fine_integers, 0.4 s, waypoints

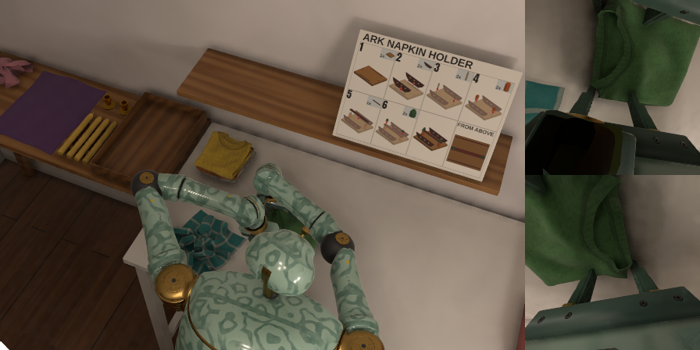R 597 125 21, 19 -17 -97, 3 99 -17, 60. L 471 121 22, 19 -23 -95, -4 -97 23, 58. Base. Camera -490 -245 1648, 58 23 -78, 38 -92 1
59705,12542,2088,175,29355,-2494,6019,47130,12054,2238,28963,-334,2856,5785,0,0,0

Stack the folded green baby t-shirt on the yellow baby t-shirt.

59769,12155,1511,184,29349,-2483,5324,47156,11787,1723,28952,-328,2863,5144,17,11,0
